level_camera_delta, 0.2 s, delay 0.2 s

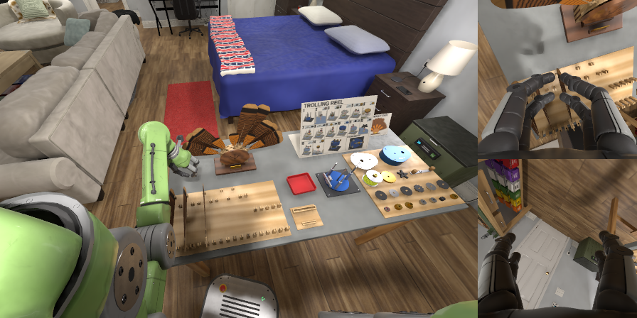R 773 527 -87, 64 77 -2, -50 44 75, 126, tips 18 -74 147, 18 74 147, -18 74 147, -18 -74 147. L -202 624 426, 20 97 15, 98 -19 -11, 7, tips 19 11 146, 18 -12 146, -18 -11 146, -18 12 146. Base. Head 12 52. Camera 803, 0 79 62, 100 0 0

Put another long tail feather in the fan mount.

R500500500t500500500i500500500m500500500r500500500 L468535463480478515501t500500500i500500500m500499500r500499500 B500500500 E500500
